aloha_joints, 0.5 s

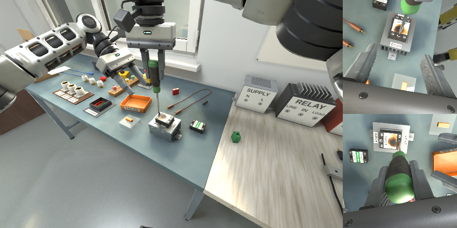R joints 117 -11 -96 49 -63 99 66, 461 94 243, 0 0 -100, 8 100 0, 29. L joints 87 43 -71 72 124 -96 -74, 488 167 184, -23 -63 -74, -94 34 0, 64. Torso joints 378. Base. Head 6 42. Camera 123 9 398, 74 8 -67, 11 -99 0
[1.514, 0.750, -1.238, 1.262, 2.170, -1.675, -1.288, 0.58, 2.034, -0.192, -1.671, 0.863, -1.103, 1.723, 1.152, 0.26, 0.378, 0.000, 0.000, 0.000, 0.108, 0.734]

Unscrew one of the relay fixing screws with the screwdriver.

[1.514, 0.749, -1.238, 1.260, 2.170, -1.676, -1.289, 0.58, 1.978, -0.177, -1.566, 0.888, -1.214, 1.766, -0.007, 0.17, 0.378, 0.000, 0.000, 0.000, 0.109, 0.733]
